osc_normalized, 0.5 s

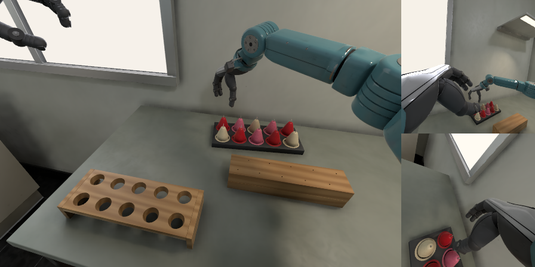R 723 -260 146, 0 0 -100, 98 20 0, 66, tips 15 6 125, 21 87 126, 4 87 125. L 548 101 395, -22 -82 -53, -78 48 -40, 45, tips 15 -17 125, 24 -76 125, 6 -76 125. Base. Head -16 38. Camera 190 -24 442, 76 -22 -61, -28 -96 0

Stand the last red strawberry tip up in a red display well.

done
